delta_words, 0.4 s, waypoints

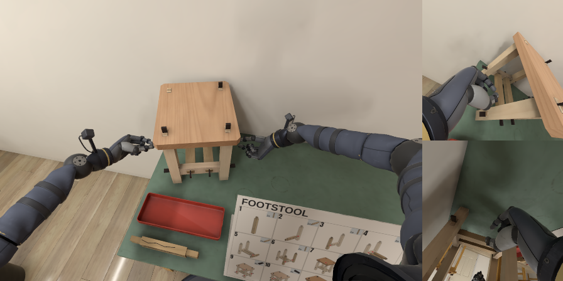R 124 634 503, -95 15 28, 13 99 -8, 10, tips 15 29 124, 15 65 126, 6 43 74, -10 40 66, -21 39 60. L -214 555 432, 95 29 14, 22 -26 -94, 0, tips 16 -38 121, 17 -56 122, 7 -43 72, -10 -40 65, -22 -39 58. Base. Head -11 51. Camera 746, 0 77 63, 100 0 0

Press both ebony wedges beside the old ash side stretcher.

R left 10 up 5 away 90 tipaway 1 cw 22 open 1t500499500i501500500m500500500r500500500l500500500 L left 20 down 26 away 56 tipnear 18 ccw 14 tipright 13 open 11t499510503i498491503m500500502r500500501l500500501 B500500500 E500500
